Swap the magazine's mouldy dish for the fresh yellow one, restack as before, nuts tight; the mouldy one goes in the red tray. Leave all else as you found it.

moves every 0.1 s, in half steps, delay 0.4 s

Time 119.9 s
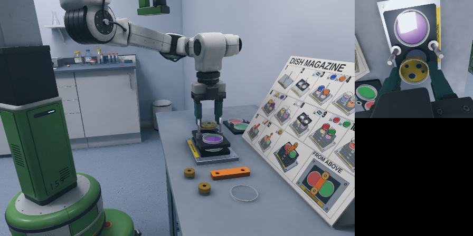C519 R524570428500600500403500477052e497513505

R590504580501434499500e497498503
R594504575501434499500e512498492
R599506569501436499500
R603508562501436499500
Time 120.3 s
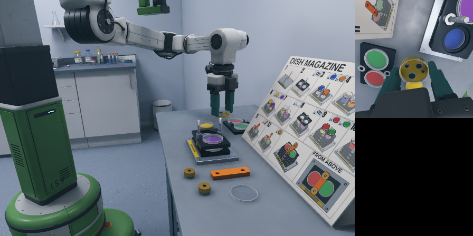C519 R539567446499600499421499439052e489510512

R606512556501434499500
R608512550501436499500e553496457
R605514539501442499500e559494448
R595514530501450499500e561494442
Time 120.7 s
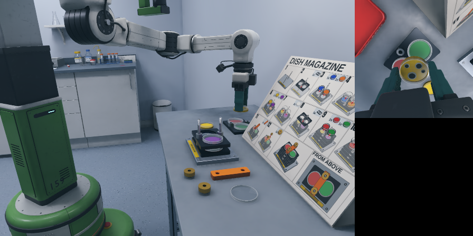C519 R560569462499600500459499409052e491510510

R572514517501462499500
R549512509503476497500
R524508503503488497500
R508502500
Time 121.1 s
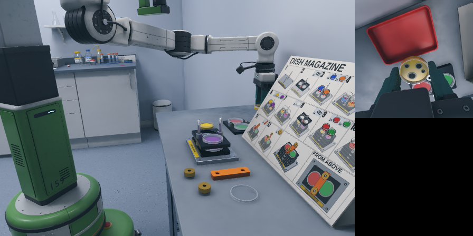C519 R582572473499600499503499400052e503510501

R501498499
hold
hold
hold
